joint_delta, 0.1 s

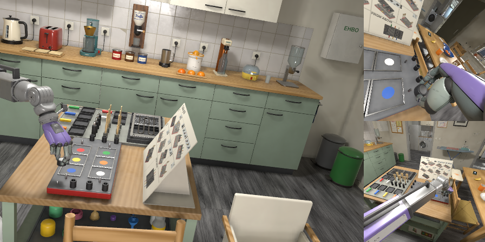R joints 50 95 136 -4 -58 7, 518 -554 971, 0 1 -100, 55 -83 -1, 24, tips 15 28 121, 23 68 123, 6 66 123, -8 29 64, -17 31 56. Torso joints 622. Base. Camera 468 -1684 1580, 36 87 -34, 93 -33 17

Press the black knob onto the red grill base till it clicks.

R520477515490526513486t502522491i499489498m500490496r500500499l501500501
